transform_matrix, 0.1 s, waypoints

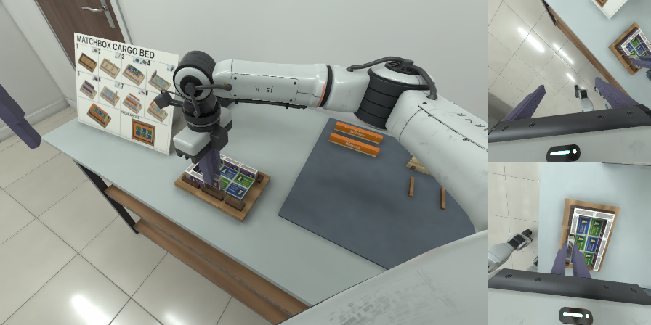R 491 -86 95, 0 1 -100, 61 -79 0, 14. L 492 239 307, 0 0 -100, 0 -100 0, 128. Base. Head -22 48. Camera 143 -29 529, 62 -25 -74, -37 -93 0
right matrix: 0.793 0.609 0.000 0.491 0.609 -0.793 0.006 -0.086 0.004 -0.005 -1.000 0.095; gripper: 0.014
left matrix: 1.000 0.001 -0.001 0.492 0.001 -1.000 -0.001 0.239 -0.001 0.001 -1.000 0.307; gripper: 0.128
base: 0.000 0.000 0.000
head: -0.384 0.839

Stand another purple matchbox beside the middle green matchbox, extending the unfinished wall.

right matrix: 0.803 0.596 0.001 0.491 0.596 -0.803 0.003 -0.086 0.002 -0.001 -1.000 0.093; gripper: 0.012
left matrix: 1.000 0.001 -0.001 0.492 0.001 -1.000 -0.001 0.238 -0.001 0.001 -1.000 0.307
head: -0.386 0.840
